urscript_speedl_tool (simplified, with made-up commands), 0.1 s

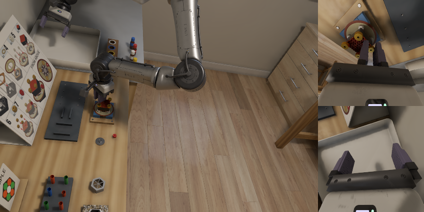R -345 729 1085, -24 68 -69, -97 -19 15, 94. L -65 779 742, 0 100 0, -74 0 67, 15. Base. Camera 1657, 17 71 68, 97 -23 0

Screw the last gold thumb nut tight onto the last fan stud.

right: speedl(in_tool([0.000, 0.000, 0.000, 0.00, 0.00, 0.00]), a=5)
right: rq_move(0)
left: speedl(in_tool([-0.001, -0.002, 0.003, -0.04, 0.00, 2.06]), a=5)
left: rq_move(174)
set_base([0.000, 0.000, 0.00])
